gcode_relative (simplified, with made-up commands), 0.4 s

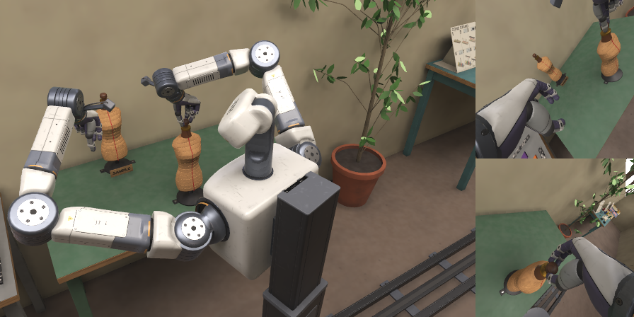R 521 -138 1144, 0 0 -100, 24 -97 0, 20, tips 15 28 124, 24 63 126, 6 63 125, -10 41 56, -22 41 51. L 539 201 1203, 0 0 -100, -77 64 0, 41, tips 15 -19 124, 24 -75 126, 7 -75 125, -10 -41 66, -21 -39 60. Base. Camera -481 627 1889, 56 -58 -59, -71 -70 1

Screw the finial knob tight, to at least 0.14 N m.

T1 G91 G1 X0.1 Y0.1 Z0.2 A0.1 B-0.3 C-42.0 S5.2
T1 M100 (ring) -0.4 1.2 -0.9
